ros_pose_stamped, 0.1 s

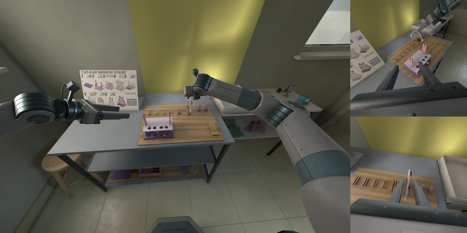R 790 -145 171, 71 1 -70, 2 -100 0, 33. L 567 224 238, 60 -54 -59, -66 -75 1, 70. Base. Head -3 42. Camera 139 -3 591, 74 -4 -67, -5 -100 0
right_pose: {position: {x: 0.7899, y: -0.1453, z: 0.1712}, orientation: {x: -0.923, y: -0.011, z: -0.385, w: 0.003}}
right_gripper: {position: 0.0326}
left_pose: {position: {x: 0.5673, y: 0.2241, z: 0.2384}, orientation: {x: 0.834, y: -0.312, z: 0.424, w: 0.164}}
left_gripper: {position: 0.0698}
base: {forward: 0.0000, left: 0.0000, turn_left: 0.000}
head: {pan: -0.053, tilt: 0.733}

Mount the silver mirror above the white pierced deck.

right_pose: {position: {x: 0.7989, y: -0.1449, z: 0.1612}, orientation: {x: -0.923, y: -0.011, z: -0.385, w: 0.003}}
left_pose: {position: {x: 0.5673, y: 0.2241, z: 0.2384}, orientation: {x: 0.834, y: -0.312, z: 0.424, w: 0.163}}
head: {pan: -0.051, tilt: 0.734}
